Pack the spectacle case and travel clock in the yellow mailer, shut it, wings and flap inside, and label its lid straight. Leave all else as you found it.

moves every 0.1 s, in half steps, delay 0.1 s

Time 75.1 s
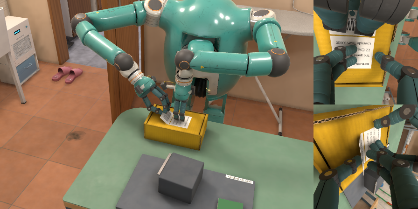C536 R511685491566561457560422481012t500483647i512512647m488512647e424635571 L526689491501600504533496594031t500525646i512477646m488477646e601630483

Rt500496497 Lm500497502
R493498501
Rt500501498 Li500494502
R490498502t500503499
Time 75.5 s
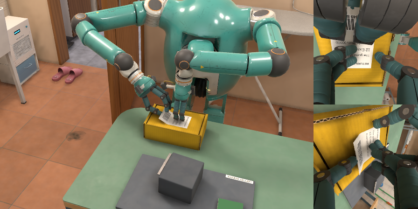C536 R511685491566561456560422481024t500476645i512518647m488518647e424635572 L525689491501600504534496594031t500525646i512477647m488477647e601630483

Rt500504499 Lm500496501
Rt500504499
Rt500504499
hold
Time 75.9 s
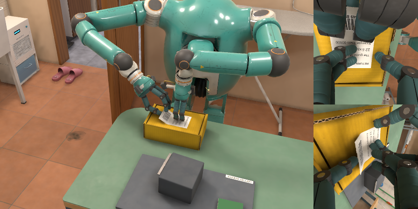C536 R511685491566561456560422481022t500479645i512518647m488518647e423635572 L525689491501600504534496594031t500525646i512476647m488476647e601630483

R493498501t500503499
R497500501502500501500t500501501 Li500494501
hold
R499500497
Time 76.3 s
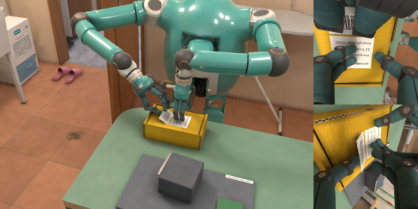C536 R510684491566562457560422481019t500481645i512518647m488518647e423635572 L525689491501600504533496594031t500525646i512476647m488476647e601630483

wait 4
Li500494502
hold
R501502498
hold
hold
hold
